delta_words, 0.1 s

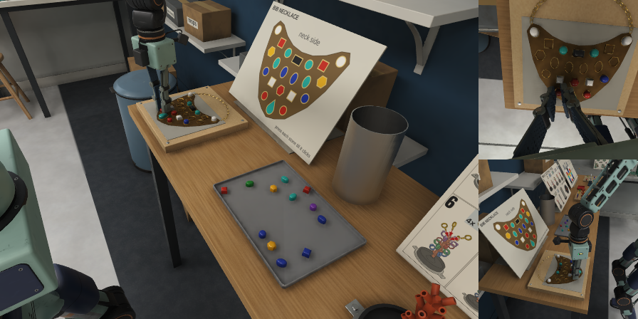R -206 441 779, 0 100 0, 77 0 -64, 12. Base. Camera 489, 1 63 77, 100 -2 0

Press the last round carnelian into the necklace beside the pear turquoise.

R up 3 tipaway 0 close 12 B500500500
